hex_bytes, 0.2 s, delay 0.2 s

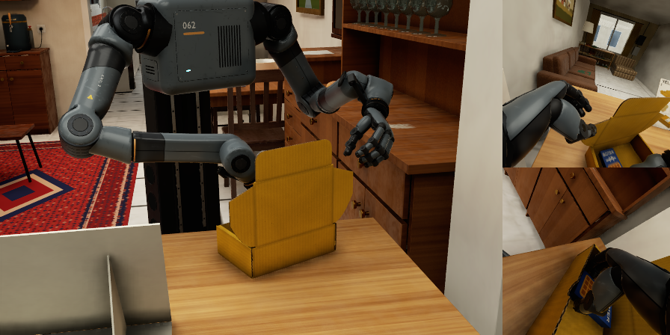R 58 551 1244, 10 98 -14, 84 0 54, 53, tips 17 13 124, 27 82 125, 6 82 125, -15 77 121. L 231 358 1228, -66 62 -43, -53 2 85, 25, tips 17 -26 124, 25 -68 124, 6 -68 125, -15 -68 121. Base. Camera 589, -1 30 95, 100 3 0

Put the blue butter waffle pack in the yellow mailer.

80A7FF8098008008007087E879880D80084C80080083E80D80281B802800800800800800800BC2800800800800800800800800800800800800800800800
